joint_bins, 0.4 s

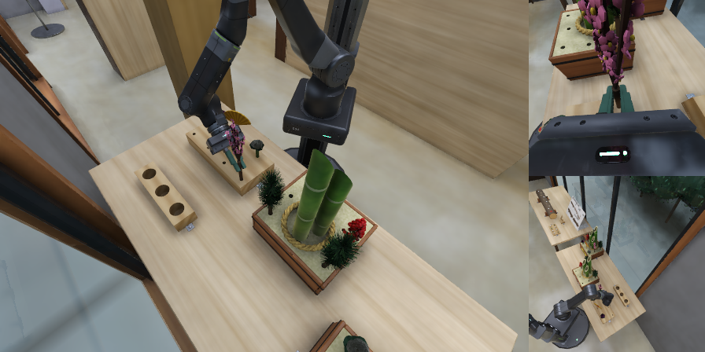R joints 43 50 90 60 68 44, 469 -186 134, 47 66 -59, 82 -58 0, 11. Torso joints 452. Camera 880 37 736, -55 -19 -82, -33 95 0

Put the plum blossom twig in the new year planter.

110 97 154 150 106 147 0 128
